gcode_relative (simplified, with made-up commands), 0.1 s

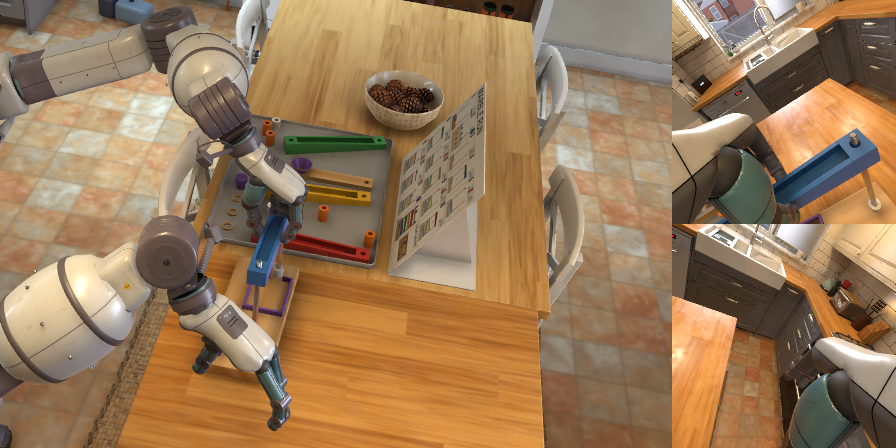R 777 -553 288, 0 0 -100, 87 -50 0, 119, tips 21 -14 152, 30 130 154, 6 130 155. L 795 -168 255, -1 -4 -100, -99 13 1, 14, tips 22 -33 153, 23 -81 155, 8 -54 83. Base. Camera 816 -1384 1345, 6 75 -65, 99 3 12

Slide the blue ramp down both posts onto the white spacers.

T2 G91 G1 X-0.2 Y-0.6 Z2.0 A1.0 B-0.2 C0.0 S0.3
